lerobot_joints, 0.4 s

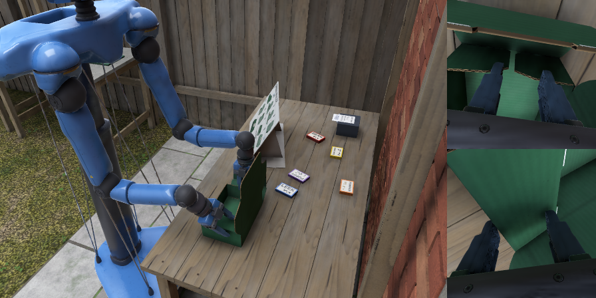R joints -5 2 99 18 -67 10, 565 -105 83, 53 34 -78, 0 92 40, 58. L joints -9 18 87 4 -101 -80, 548 125 79, 6 -8 -99, 100 1 6, 45. Torso joints 705. Base. Camera 955 -924 1057, -36 74 -57, 91 41 -4
{"right_j1.pos": -5.5, "right_j2.pos": 2.2, "right_j3.pos": 99.5, "right_j4.pos": 18.3, "right_j5.pos": -66.9, "right_j6.pos": 10.2, "right_grip.pos": 62, "left_j1.pos": -9.0, "left_j2.pos": 17.8, "left_j3.pos": 86.9, "left_j4.pos": 4.3, "left_j5.pos": -100.8, "left_j6.pos": -79.7, "left_grip.pos": 48, "t1.pos": 705.1, "forward.pos": 0.0, "left.pos": 0.0, "turn_left.pos": 0.0}

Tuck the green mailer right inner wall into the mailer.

{"right_j1.pos": -12.4, "right_j2.pos": 3.3, "right_j3.pos": 96.5, "right_j4.pos": 2.6, "right_j5.pos": -66.2, "right_j6.pos": 14.5, "right_grip.pos": 55, "left_j1.pos": -9.0, "left_j2.pos": 18.1, "left_j3.pos": 84.9, "left_j4.pos": 4.6, "left_j5.pos": -100.3, "left_j6.pos": -79.9, "left_grip.pos": 48, "t1.pos": 704.3, "forward.pos": 0.0, "left.pos": 0.0, "turn_left.pos": 0.0}
